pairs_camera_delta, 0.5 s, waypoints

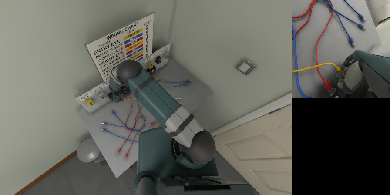R -194 -7 1019, 27 -15 95, -58 76 28, 3, tips 19 33 107, 19 58 108, 7 45 63. Camera 941, 0 -47 -88

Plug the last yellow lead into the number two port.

position x=-7 y=-5 z=-2 grip=-3 thumb thumb_x=+1 thumb_y=+19 thumb_z=-11 index index_x=+4 index_y=-19 index_z=-13 middle middle_x=+0 middle_y=+0 middle_z=+1
